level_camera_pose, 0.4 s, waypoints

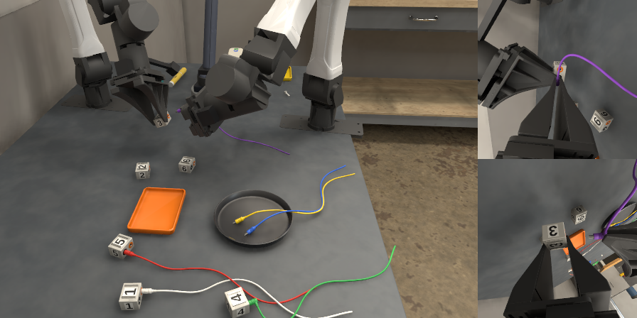R -171 385 704, 22 81 -53, 92 -35 -15, 24. L -111 360 703, -85 42 32, 40 91 -13, 5. Camera 464, 0 57 82, 100 1 0
R457596426522581447592465485024 L472590426415542532540591487005

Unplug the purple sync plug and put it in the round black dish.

R453600429515586451595474483014 L474590427416542534541590488000
